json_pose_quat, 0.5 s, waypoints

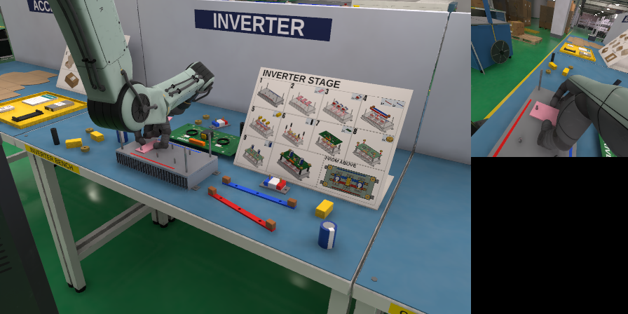R 310 288 44, -37 -16 -92, -33 94 -3, 22, tips 22 28 130, 23 82 131, 8 54 76, -13 51 67. Base. Camera -79 -628 517, 55 70 -46, 79 -62 0
{"arm": {"position": [0.310, 0.288, 0.044], "rotation": [0.198, 0.162, -0.965, 0.049], "gripper": 0.022, "thumb": [0.022, 0.028, 0.130], "index": [0.023, 0.082, 0.131], "middle": [0.008, 0.054, 0.076], "ring": [-0.013, 0.051, 0.067]}, "base": [0.000, 0.000, 0.000]}

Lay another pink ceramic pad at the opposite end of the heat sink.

{"arm": {"position": [0.322, 0.290, 0.110], "rotation": [0.203, 0.079, -0.976, 0.032], "gripper": 0.030, "thumb": [0.022, 0.022, 0.129], "index": [0.022, 0.090, 0.131], "middle": [0.007, 0.054, 0.085], "ring": [-0.013, 0.049, 0.076]}}
